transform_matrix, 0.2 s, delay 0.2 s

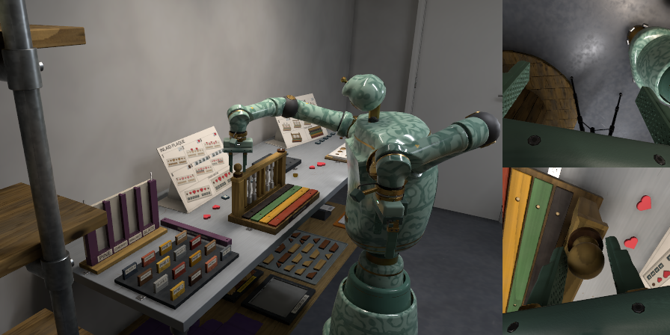R 580 -64 227, 2 0 -100, 100 8 2, 40. L 175 564 275, 0 1 -100, 0 -100 -1, 110. Base. Camera 484 1562 839, 2 -94 -35, -100 -3 0
right matrix: -0.079 0.997 0.016 0.580 0.997 0.079 0.001 -0.064 -0.001 0.016 -1.000 0.227; gripper: 0.040
left matrix: 1.000 0.001 0.001 0.175 0.001 -1.000 0.007 0.564 0.001 -0.007 -1.000 0.275; gripper: 0.110
base: 0.000 0.000 0.000

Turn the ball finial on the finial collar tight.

right matrix: -0.786 0.618 0.012 0.581 0.618 0.786 0.003 -0.064 -0.007 0.010 -1.000 0.226
